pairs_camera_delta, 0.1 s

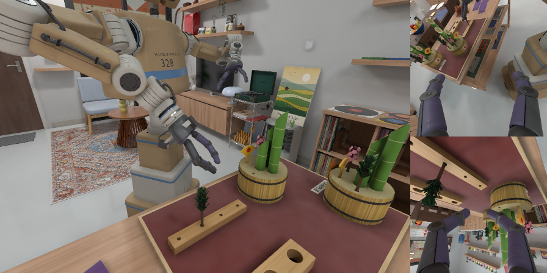R 23 70 515, 66 75 12, 25 -36 90, 31, tips 0 -24 146, 0 23 147. L 129 -254 952, -15 89 -44, -84 12 54, 126, tips 0 75 146, 0 -74 147. Base. Camera 421, 2 -92 -39

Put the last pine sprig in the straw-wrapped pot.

R: position x=-24 y=+6 z=-34 rotation rx=+0.5 ry=-9.2 rz=-2.7 grip=+1 thumb thumb_x=+0 thumb_y=+0 thumb_z=+0 index index_x=+0 index_y=+1 index_z=+0 | L: position x=+0 y=+0 z=+0 rotation rx=+0.0 ry=-0.1 rz=+0.0 | base forward=+0 left=+0 turn_left=+0.0
